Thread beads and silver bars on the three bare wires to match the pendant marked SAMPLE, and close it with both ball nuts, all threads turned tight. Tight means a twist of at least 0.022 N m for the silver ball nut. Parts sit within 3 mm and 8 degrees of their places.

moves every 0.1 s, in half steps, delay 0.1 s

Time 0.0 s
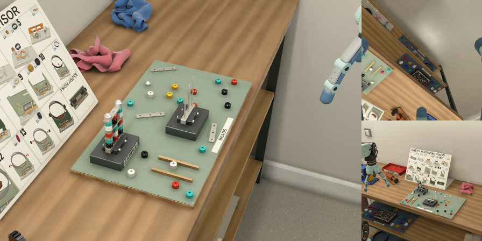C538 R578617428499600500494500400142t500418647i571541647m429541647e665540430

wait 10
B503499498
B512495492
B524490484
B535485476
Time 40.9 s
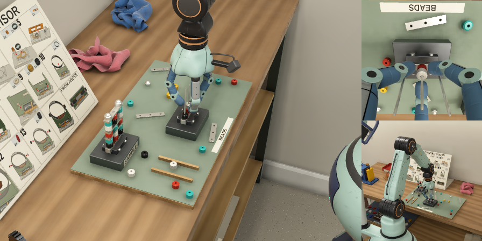C538 R513682500500600500424500435026t500480646i517510646m480511647e568555481

hold
R500494500
R499472502
R499444502
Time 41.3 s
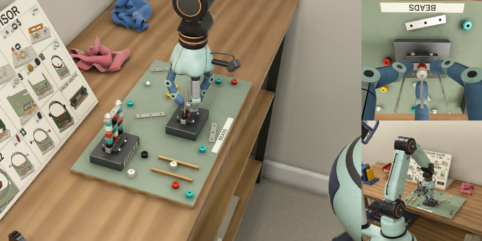C538 R513679501500600500424500435027t500479646i518511646m481511647e569554480

R500420500
R502410494500502500500
R508426469
R518454443500502500500
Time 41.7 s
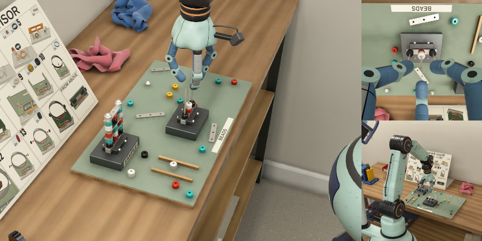C538 R514664499500600500423500436027t500479646i518511646m481511647e577549477

R524498428500506500500
R524538428500508500500
R518568441501510498500
R514582456500510500500
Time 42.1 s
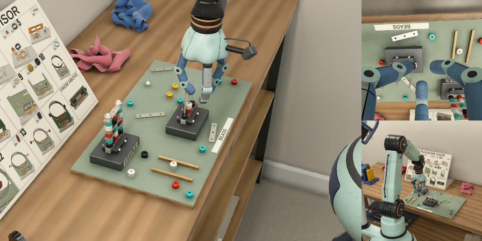C538 R519668483500600501420501441027t500479646i518511646m481511647e581547472

R510586472498510499500
R507584481498508499500
R505568491500506500500
R503548497
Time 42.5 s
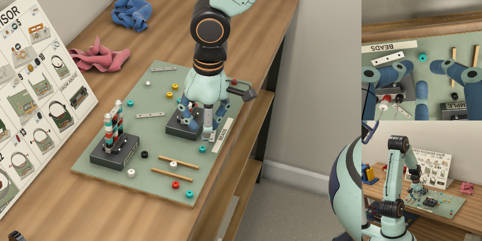C538 R520686478501600500416501446027t500479646i518511646m481511647e570552472

R500524500
R500506500
R500500500
hold
R500502500
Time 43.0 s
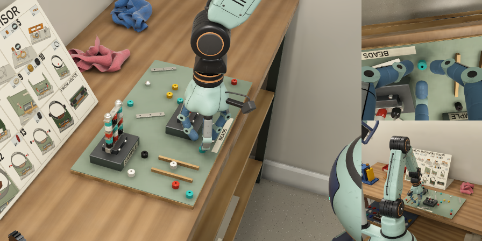C538 R520689478500600500416501446027t500479646i518511646m481511647e567554472

R500516500
R498528499
R498530499
R500522500
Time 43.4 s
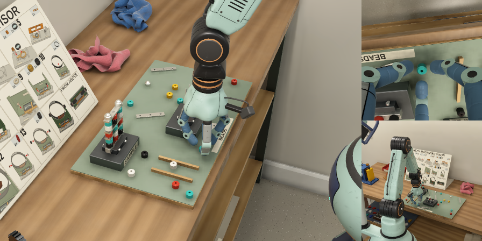C538 R520693478500600500416501446027t500479646i518511646m481511647e565556473

R500510500
R500504500
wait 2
Rt500504500i497498500m504498500
hold
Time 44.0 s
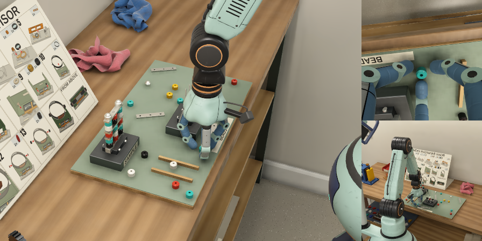C538 R520695478500600500416500446026t500479646i518511646m482511646e562557473

Rt500504500i497498500m504498500
Rt500504500i496498500m505497500
Rt500504500i496498500
Rt500504500i496498500m505497499
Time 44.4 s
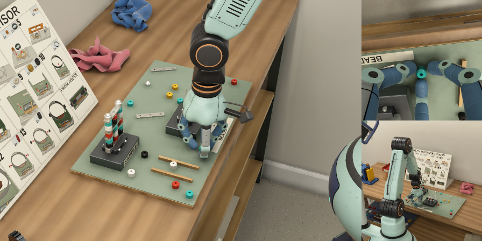C538 R520695478500600501416500446018t500484646i514508646m484509647e563557473

Rt500504500i496498500m506497499
Rt500504500i496498500m506497499
Rt500500499i499499500m502499499
Rt500503498i496497497m506497497
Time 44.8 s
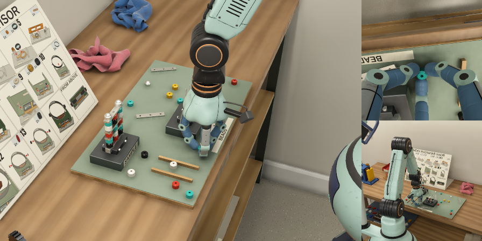C538 R520695478500600501416500446011t500488647i511507647m486508647e563557473

Rt500506496i492495494m510494494
Rt500508496i490494493m512493493
R502486501i491495495
R502458501
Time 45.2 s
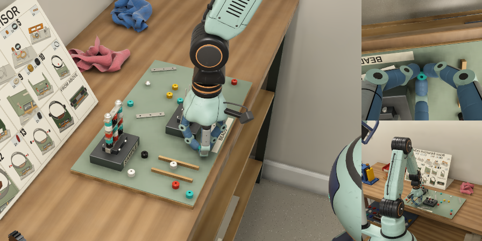C538 R520695478500600500416500446009t500489645i510505645m487507646e563556473

R499430504500504500500
R494414507500510500500i491497496
R490410516500520500500
R481408530500528500500
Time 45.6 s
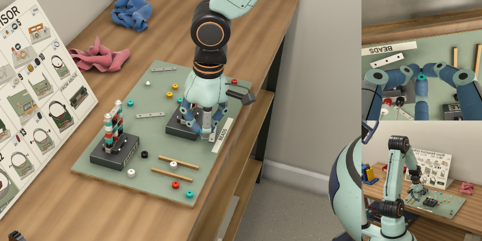C538 R520682479500600500414500449009t500489645i510505645m487507646e573551472

R473418545500532500500
R466434557500534500500
R466458557500528500500
R471486546501518498500
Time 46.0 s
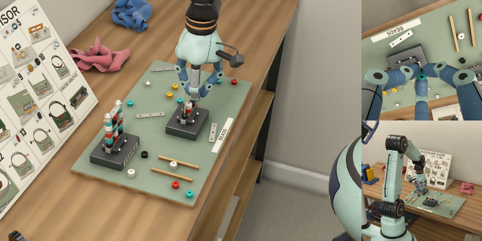C538 R513662490499600500404499473009t500489645i510505645m487507646e580547474

R482502528501510498500
R492504512
R499504502
hold
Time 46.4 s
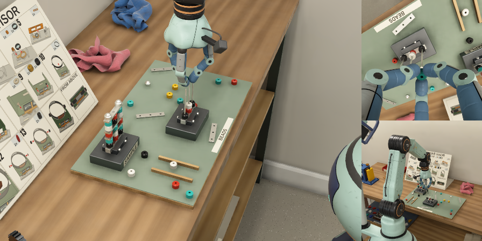C538 R510662495501600500402500479009t500489645i510505645m487507646e578549475

hold
hold
R502508499i490498495m511493494
R505516497
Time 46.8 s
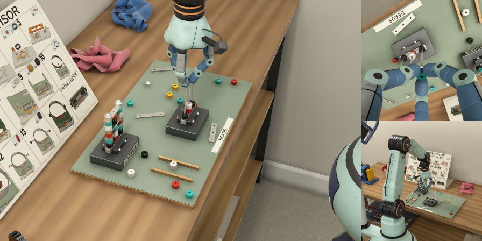C538 R511663495500600500402500479009t500489645i510505645m487507646e577549475

R503514497
R501508498
hold
R500502500
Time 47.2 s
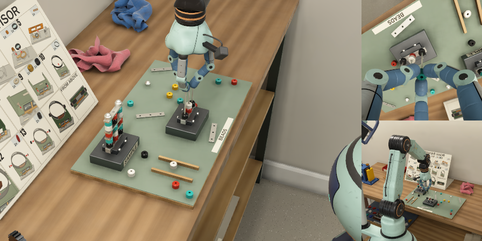C538 R511665494500600500402500479009t500489645i509506645m486507646e577549475

R500506500
R500508500
R500506500
hold
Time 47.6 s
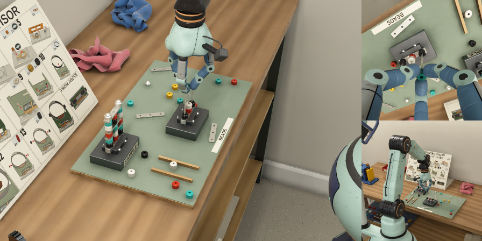C538 R511666494500600500402500479009t500489645i509506645m486507646e576549476

hold
hold
R502518501
R502536501
R500550500i492497496
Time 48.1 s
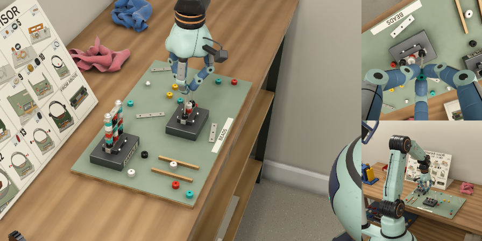C538 R511669494500600500402500479009t500489645i509506645m486507646e574551476

R500556500
R502552501
R502540501
R502524499
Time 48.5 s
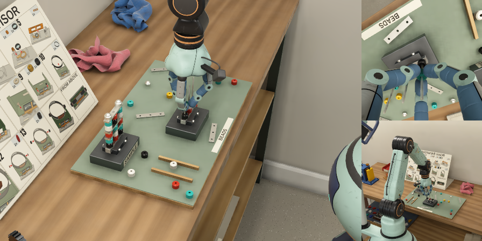C538 R511680494501600500402501479009t500489645i509506645m486507646e567555478

hold
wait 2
Rt500503499i496498498m506496497
Rt500499500i499500500m501500500
R500500500t500498500i502501500m498501500
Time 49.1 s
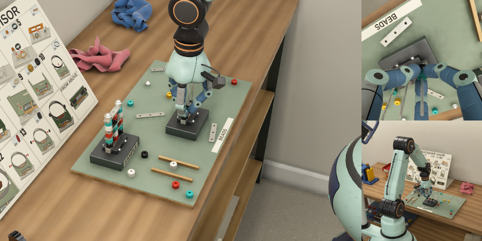C538 R511682494500600500402500479009t500489645i509506645m486508646e567555478

Rt500496500i504502500m497502500
Rt500492500i507504500m495503499
Rt500493501i507503501m495503500
Rt500495501m499501500
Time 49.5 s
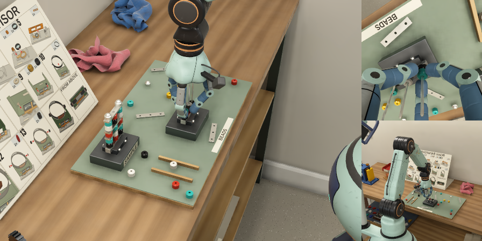C538 R511682494500600500402500479018t500484646i513508645m483509646e567555478

Rt500497501i503501501
hold
R500498500
R500484500
R500458500
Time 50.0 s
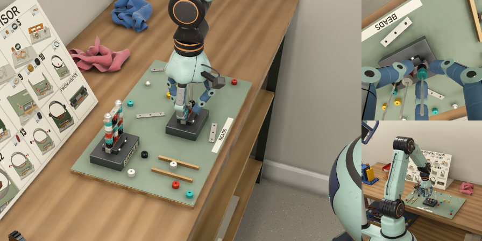C538 R511682494500600500402500479026t500479647i518510647m481510646e567555478

R500432500
R500414500
R482426514500498500500
R451464536500494500500
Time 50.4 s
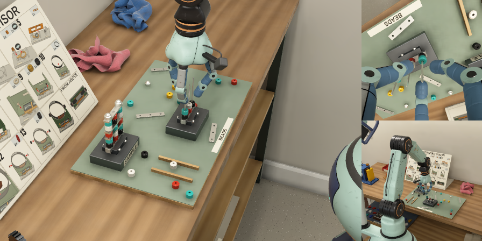C538 R511668494500600500402500479026t500479647i518510647m482510646e575550476

R428506553500488500500
R421534555500480500500
R423550554500474500500
R426560552500474500500
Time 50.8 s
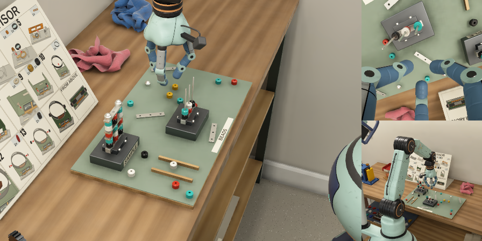C538 R495668506500600500405500468026t500479647i518510647m482510646e562559483

R433566550499474502500
R440572544499474502500
R454568533501478502500
R470558519501486502500
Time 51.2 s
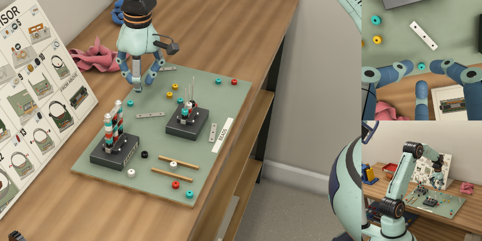C538 R482682516501600499413501450026t500479647i518510647m482510646e548574490

R487540509
hold
R500504500
hold
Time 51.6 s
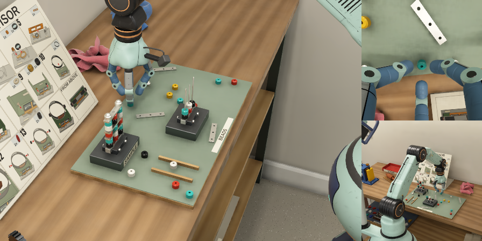C538 R479689518500600500416500446026t500479647i518510647m482510646e546578491

hold
R500514500
R500528500
R500530500
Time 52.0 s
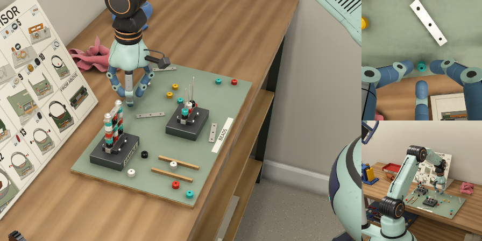C538 R479692518500600500416500446026t500479647i518510647m482510646e545579491

R500522500
R500512500
R500504500
hold
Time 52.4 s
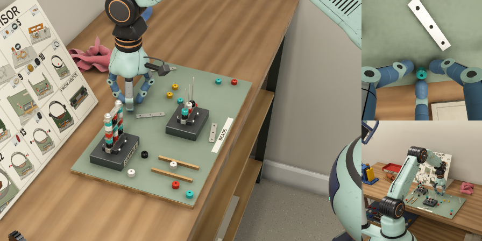C538 R479695518500600500416500446026t500479647i518510647m482510646e544581492

hold
Rt500505500i496498500m504498500
hold
Rt500506500i495497500m504498500
Rt500505500i495497500m504498500
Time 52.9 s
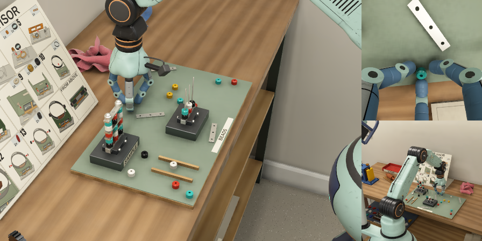C538 R479695517500600500416500446019t500484647i516510647m485509646e544581491

Rt500505500i495497500m504498500
Rt500505500i494497499m504498500
Rt500505500i493496499m504497500
Rt500506500i497499499m504497500
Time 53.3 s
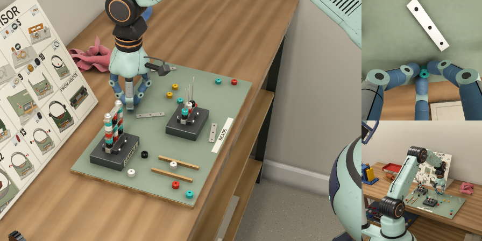C538 R479695517500600499416500446011t500489647i515509648m488507647e544581491

Rt500503498i493496497m504498498
Rt500506496i489494494m508496495
Rt500508495i485491492m511494493
Ri487492493m510495494
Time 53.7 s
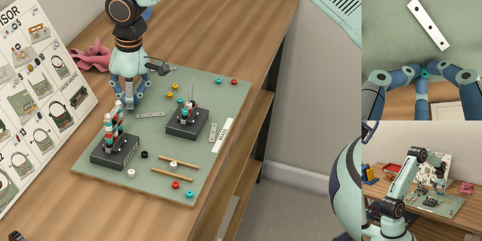C538 R479695517500600499416500446009t500490646i514508647m490506646e544581492

R499498502t500507496
R499488502
R508468500500496500500i487492493
R522442494500490500500
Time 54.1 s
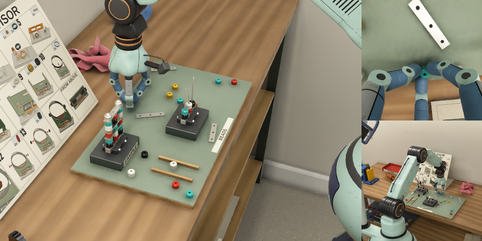C538 R479692518500600500416500445008t500490646i514508647m490505646e545579491

R541426486500478500500
R562424479500464500500
R575426477501456498500
R582430474501454498500m510497494
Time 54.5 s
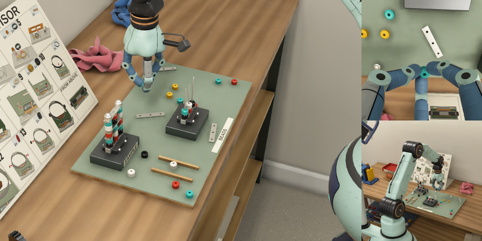C538 R489677514499600500429500430008t500490646i514508647m490505646e554567488

R584436471499454498500
R586444472499454498500
R577458475499464498500
R560474479498478499500
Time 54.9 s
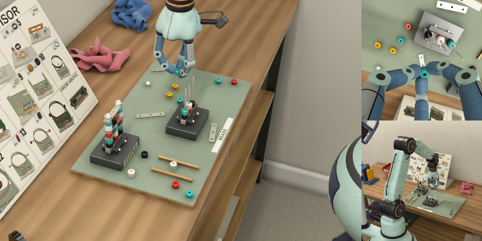C538 R508664509500600500456500410008t500490646i514508647m490505645e571553481

R537490487498490499500
R516500496501496498500
R502502501
Rm510498495
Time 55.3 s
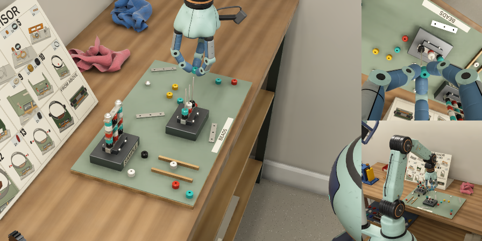C538 R515662506500600500463500407008t500490646i514508647m490505645e579548478

hold
hold
R499510504
R498518506
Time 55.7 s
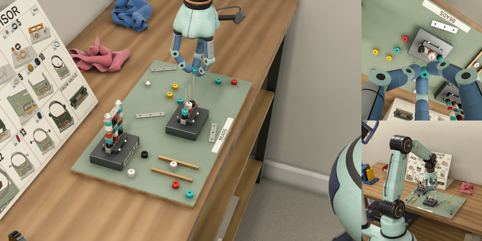C538 R515663507500600500463500407008t500491646i514508647m490506645e579549479

R497514505
R499506502
R500504500
hold
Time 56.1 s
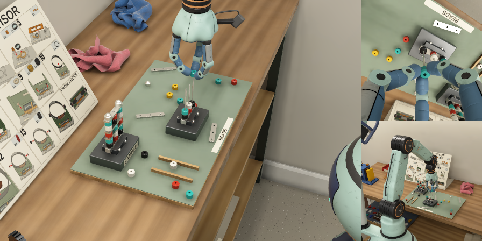C538 R514665507500600500463500407008t500491646i514508647m490506645e577550479

R500506500
R500508500
hold
R500502500
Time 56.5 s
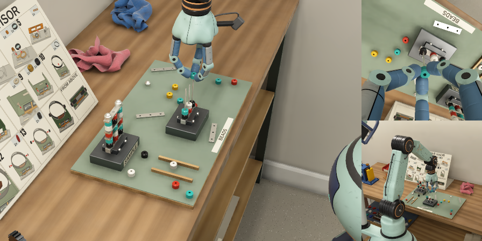C538 R514666507500600500463500407008t500491646i514508647m490506645e577550480

hold
hold
R500516500
R500536500
R500550500
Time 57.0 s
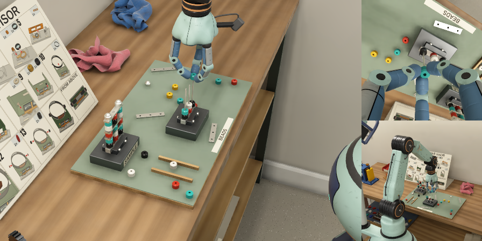C538 R514669507500600500463500407008t500491646i514508647m490506645e574551480

R500554500
R501550498
R502542499m509497496
R502524501
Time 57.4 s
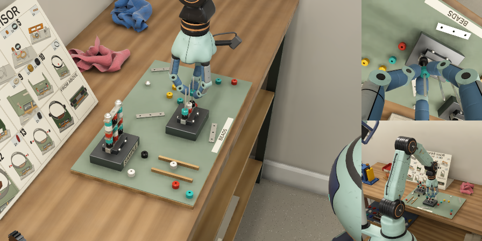C538 R514679507500600500463500407008t500491646i514508647m490506645e570554482

hold
hold
hold
Rt500505498i490494495m508498497
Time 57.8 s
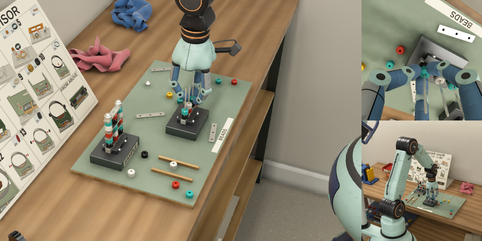C538 R514682507500600500463500407008t500491646i513508647m490506646e568555483

Rt500502499i496498498m503499499
Rt500499500i501500500m499500500
Rt500497500i503501500m497502500
Rt500495500i504502500m496503500
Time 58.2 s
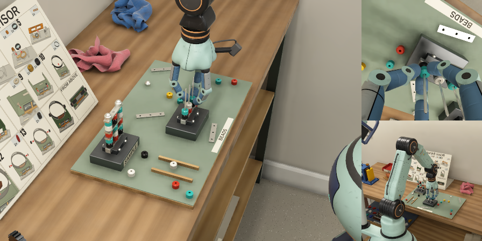C538 R514682507500600500463500407010t500490646i514509647m489506646e568555483

Rt500490500i506503499m493505500
Rt500492500i502501499m495503500
hold
Rt500499500
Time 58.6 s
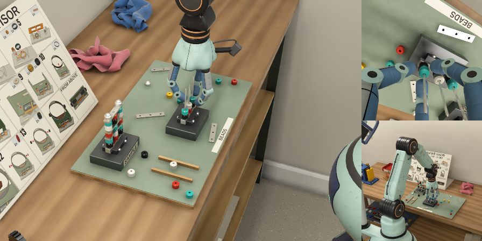C538 R514682507500600500463500407025t500480646i519511646m483510646e568555483

hold
R498496499
R498480499
R500462500
R502446501
